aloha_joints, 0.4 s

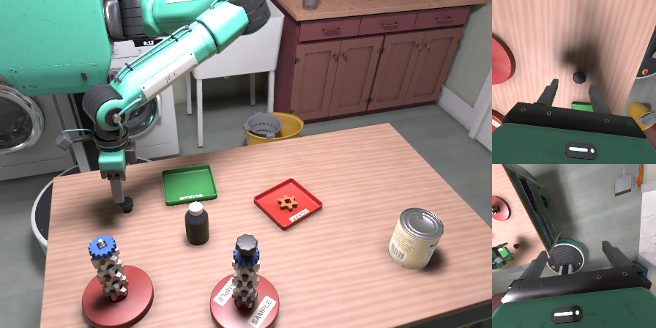R joints 138 28 -124 70 -50 99 -149, 636 -258 409, 0 0 -100, 0 -100 0, 110. L joints 114 40 -121 109 105 -68 151, 545 178 92, 1 -5 -100, -100 1 -1, 62. Torso joints 466. Base. Camera 1256 330 737, -75 14 -65, 17 98 2
[1.996, 0.702, -2.103, 1.904, 1.830, -1.192, 2.628, 0.56, 2.406, 0.497, -2.168, 1.215, -0.870, 1.721, -2.595, 1.00, 0.466, 0.000, 0.000, 0.000]

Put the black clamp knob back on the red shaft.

[1.959, 0.677, -2.153, 1.942, 1.759, -1.152, 2.694, 0.56, 2.407, 0.498, -2.168, 1.216, -0.870, 1.721, -2.594, 1.00, 0.466, 0.000, 0.000, 0.000]
